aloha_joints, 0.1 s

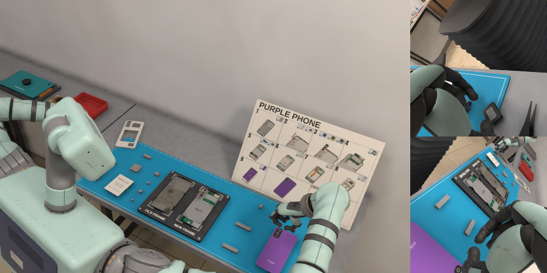R joints 59 75 -28 79 158 -120 -35, 508 -359 120, 0 0 -100, -13 99 0, 1, tips 15 29 91, 15 50 92, 6 36 62. L joints 25 95 -27 120 149 -82 -66, 336 312 15, 0 0 -100, 39 92 0, 19, tips 14 -18 90, 14 -61 92, 5 -37 63. Torso joints 170. Base. Camera -193 -598 1053, 60 46 -66, 63 -77 4
[0.437, 1.664, -0.474, 2.097, 2.599, -1.425, -1.156, 0.23, 0.014, -0.018, 0.090, 0.014, -0.061, 0.092, 0.005, -0.037, 0.063, 1.034, 1.305, -0.495, 1.387, 2.766, -2.098, -0.616, 0.01, 0.015, 0.029, 0.091, 0.015, 0.050, 0.092, 0.006, 0.036, 0.062, 0.170, 0.000, 0.000, 0.000]

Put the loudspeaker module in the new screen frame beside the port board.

[0.428, 1.640, -0.486, 2.089, 2.566, -1.418, -1.164, 0.23, 0.014, -0.018, 0.090, 0.014, -0.062, 0.092, 0.005, -0.037, 0.063, 1.034, 1.305, -0.495, 1.387, 2.766, -2.098, -0.617, 0.02, 0.014, 0.029, 0.091, 0.015, 0.050, 0.092, 0.006, 0.037, 0.062, 0.170, 0.000, 0.000, 0.000]
